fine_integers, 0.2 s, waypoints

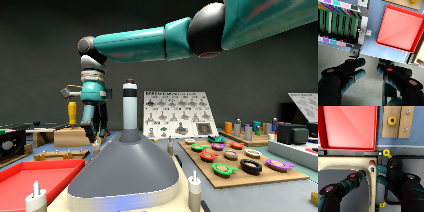R 506 133 103, 0 0 -100, 100 6 0, 19, tips 0 -19 145, 12 18 146, -12 18 146. L 343 353 198, 0 1 -100, 18 -98 -1, 20, tips 0 19 145, 12 -18 147, -12 -18 146. Base. Head -7 2. Camera 183 -11 197, 99 -12 -4, -12 -99 0
50553,13342,10333,-21483,-22880,51,1908,0,-1861,14517,1151,1752,14628,-1152,1763,14596,34256,35272,19782,-31229,-2785,-33,2039,0,1937,14523,1151,-1843,14676,-1152,-1781,14608,0,0,0,-1211,361

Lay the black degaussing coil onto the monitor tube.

50552,13342,13033,-21490,-22874,61,1926,0,-1871,14514,1152,1690,14622,-1151,1775,14590,34252,35270,19764,-31228,-2782,-31,2043,0,1904,14519,1152,-1831,14680,-1152,-1716,14599,3,-21,0,-1198,373
